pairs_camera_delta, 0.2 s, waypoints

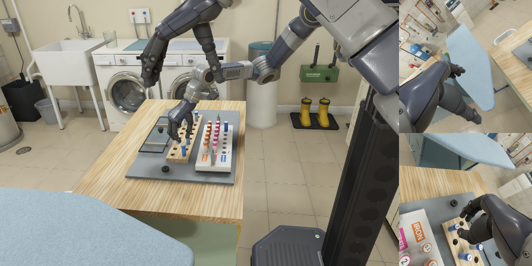R -61 14 999, 6 86 50, -85 30 -42, 21, tips 14 29 124, 24 65 125, 6 65 126, -10 40 66, -21 39 60. L -24 -99 479, 5 86 51, 99 3 -15, 96, tips 15 12 123, 21 -106 124, 4 -106 125, -13 -107 122, -28 -104 102. Base. Camera 627, -5 -86 -50

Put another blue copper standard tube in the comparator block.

R: position x=+2 y=+25 z=+17 rotation rx=+0.1 ry=-0.2 rz=+0.4 grip=-1 thumb thumb_x=+0 thumb_y=+0 thumb_z=+0 middle middle_x=+0 middle_y=-1 middle_z=+0 ring ring_x=+0 ring_y=+0 ring_z=+0 little little_x=+0 little_y=+0 little_z=-1 | L: position x=+1 y=-1 z=+0 rotation rx=+0.0 ry=+0.0 rz=+0.1 | base forward=+0 left=+0 turn_left=+0.0
